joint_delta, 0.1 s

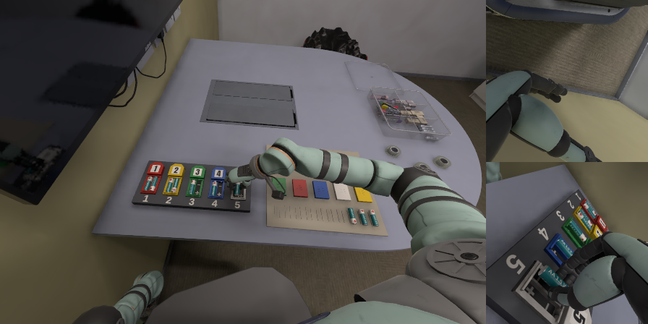R joints 39 54 -48 120 -139 61 154, 417 -113 798, 10 1 -99, 35 94 5, 9, tips 13 27 105, 17 49 105, 4 49 105. L joints 24 1 -1 11 11 -89 1, 109 304 469, -79 60 -5, 8 19 98, 81, tips 13 10 103, 18 -89 104, 3 -90 105. Torso joints 214. Base. Head -17 46. Camera 151 -25 1326, 54 -21 -81, -29 -96 5

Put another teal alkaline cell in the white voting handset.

R500497497501486498501491t500515495i499491497m500494498 B500500500
